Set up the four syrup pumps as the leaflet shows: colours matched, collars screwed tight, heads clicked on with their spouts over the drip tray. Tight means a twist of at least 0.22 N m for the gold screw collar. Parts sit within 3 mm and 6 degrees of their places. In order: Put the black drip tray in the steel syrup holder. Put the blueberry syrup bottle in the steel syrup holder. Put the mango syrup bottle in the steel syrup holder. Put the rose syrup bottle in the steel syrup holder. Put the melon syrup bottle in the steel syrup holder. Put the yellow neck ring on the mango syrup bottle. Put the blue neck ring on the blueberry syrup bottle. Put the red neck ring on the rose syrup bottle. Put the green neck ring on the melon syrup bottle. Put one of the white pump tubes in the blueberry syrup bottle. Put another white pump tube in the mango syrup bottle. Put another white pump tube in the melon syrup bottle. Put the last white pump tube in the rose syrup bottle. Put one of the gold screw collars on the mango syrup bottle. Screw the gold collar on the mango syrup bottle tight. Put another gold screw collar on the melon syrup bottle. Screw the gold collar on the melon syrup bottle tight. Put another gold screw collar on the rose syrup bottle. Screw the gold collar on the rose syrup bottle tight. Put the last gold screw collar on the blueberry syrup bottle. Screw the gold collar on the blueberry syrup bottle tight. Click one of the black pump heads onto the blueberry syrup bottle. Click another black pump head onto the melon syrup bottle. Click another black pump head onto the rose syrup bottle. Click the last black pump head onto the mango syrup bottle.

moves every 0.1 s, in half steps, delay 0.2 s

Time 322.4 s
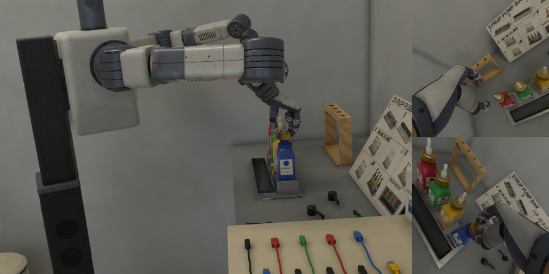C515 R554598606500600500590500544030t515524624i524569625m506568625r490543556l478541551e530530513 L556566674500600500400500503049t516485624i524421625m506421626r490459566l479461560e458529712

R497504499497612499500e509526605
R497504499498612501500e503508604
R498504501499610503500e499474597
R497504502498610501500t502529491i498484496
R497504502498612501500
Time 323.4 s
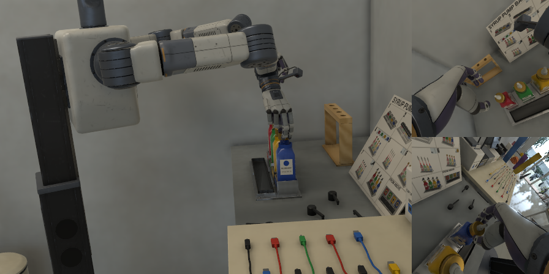C515 R554598606501600500517500401030t514523624i524569625m506568625r490543556l478541551e531526556 L556566674500600500400500503049t516485624i524421625m506421626r490459566l479461560e458528712

hold
R499502503500496500500t504521495i498489498m500490497
R501502502500488500500t501506499i499497499m500497499
R501502502501454502500t500499500i500501500m500501500
R503502501501420502500t499497500i500503500m500503500e505470466
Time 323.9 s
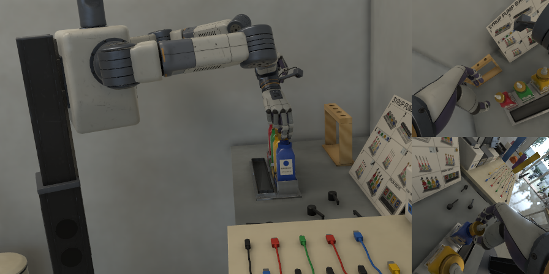C515 R553598606500600500516500401030t514523624i524569626m506568625r490543556l478541551e531526556 L556566674500600500400500503049t516485624i524421625m506421626r490459566l479461560e458528712

R503502501500402500500t499495500i500505500m500506500
R501500502500398500500t500493500i500508500m500510500r500499502l501498503e504462446
R500498500500400500500t501495500i500506500r500498506l500498505
R499498498500400500500t501498500i500502500m501504500r500498504l500499504
R499500498500398500500m501500500r500497504l500499502e498476421
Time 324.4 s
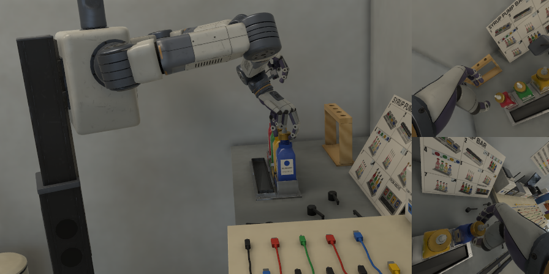C515 R554599607499600500579500439045t514516624i524577626m506576626r490542557l479540552e532520547 L556566674500600500400500503049t516485624i524421625m506421626r490459566l479461560e458528712

R500500500500400500500r500499505l500500502
R500500500500400500500t500501500e491486414
R500498500502402499500 L500500500
R502498499503402501500r500500502l501500502e484486425
R502500499501404502500r500500501
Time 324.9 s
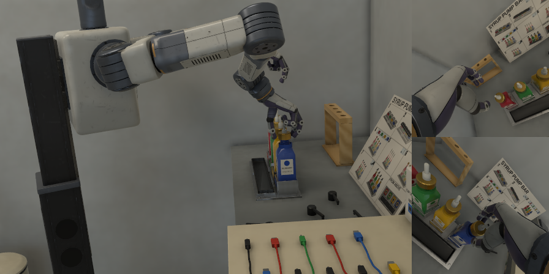C515 R554599607500600499596501527047t515516624i524577626m507578626r490540565l478539557e531514527 L556566674500600500400500503049t516485624i524421625m506421626r490459566l479461560e458528712

R502500499501422502500
R501500502503442501500l500500502e491470494
R503498501503452501500l500500501
R503498501500454500500
R503498501500468500500e495474515
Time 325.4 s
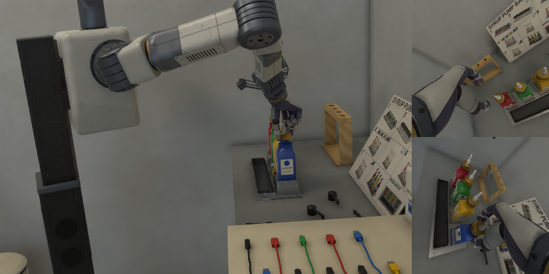C515 R553599607500600499556501583046t515516624i524577626m507578626r490540566l479539559e528509516 L556566674500600500400500503049t516485624i524421625m506421626r490459566l479461560e458528712

R503498501502486499500
hold
hold
hold
hold
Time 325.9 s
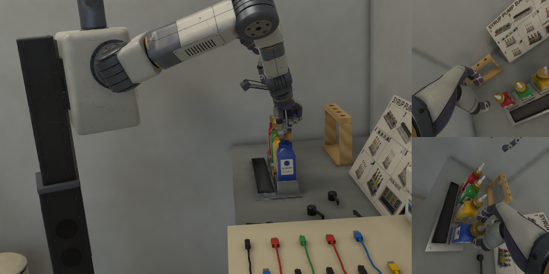C515 R554598607500600500539500592046t515516624i524577626m507578626r490540566l479539559e527504518 L556566674500600500400500503049t516485624i524421625m506421626r490459566l479461560e458528712

hold
Re502512492
Re506538475
Re506558464
Re504562465
Re501566464
Re500568469
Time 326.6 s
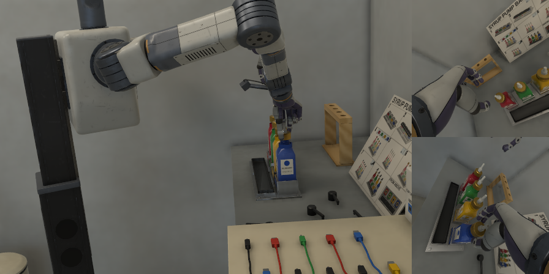C515 R554598607500600500539500592046t515516624i524577626m507578626r490540566l479539559e528510514 L556566674500600500400500503049t516485624i524421625m506421626r490459566l479461560e458528712

Re497568473
Re496562479
Re495562484 Le498500501
Re493562485
Re492564491
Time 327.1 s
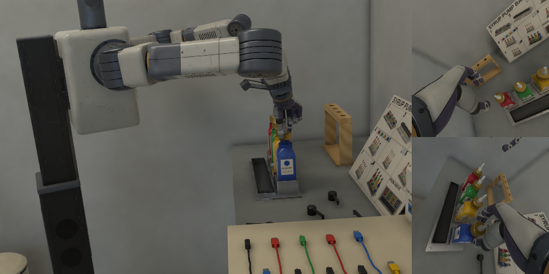C515 R554598607500600500539500592046t515516624i524577626m507578626r490540566l479539559e527527507 L556566674500600500400500503049t516485624i524421625m506421626r490459566l479461560e458528712

Re491564496
Re489562497
Re488562500
Re487560501
Re485560507
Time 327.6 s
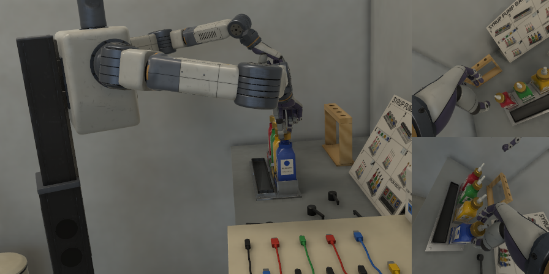C515 R554598607500600500539500592046t515516624i524577626m507578626r490540566l479539559e525544504 L556566674500600500400500503049t516485624i524421625m506421626r490459566l479461560e458528712

hold
hold
R500500500
hold
hold
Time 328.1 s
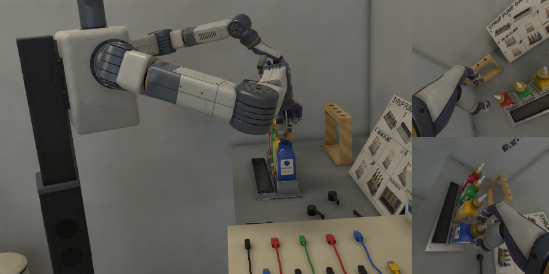C515 R554598607500600500539500592046t515516624i524577626m507578626r490540566l479539559e523555505 L556566674500600500400500503049t516485624i524421625m506421626r490459566l479461560e458528712

R500500500500496500500
R500500500500488500500
R500500500500460500500
R500500500500430500500
R503500501500410500500
R503500501500402500500
